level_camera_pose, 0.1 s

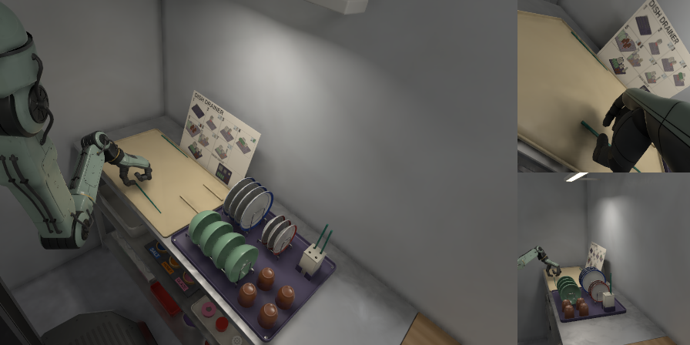R -346 901 939, 12 98 -13, 73 0 68, 7, tips 22 37 129, 24 75 131, 8 52 90, -13 48 80. Base. Camera 1729, 10 63 77, 99 -16 0
R414725485512598487573500568007t500500500i500500500m500500500r500500500 B500500500

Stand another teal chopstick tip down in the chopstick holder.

R414729485512598487573500568007i500499499m499500500r501500500
